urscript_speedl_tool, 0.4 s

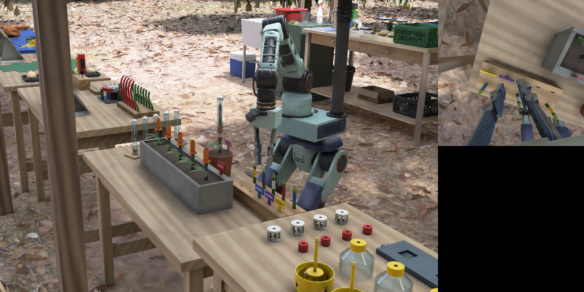R 158 632 1786, 0 100 0, -89 0 45, 28. Camera 1550, 0 31 95, 100 -1 0

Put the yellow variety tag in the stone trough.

speedl(in_tool([0.019, -0.061, 0.013, 0.00, 0.01, -0.69]), a=5)
rq_move(203)
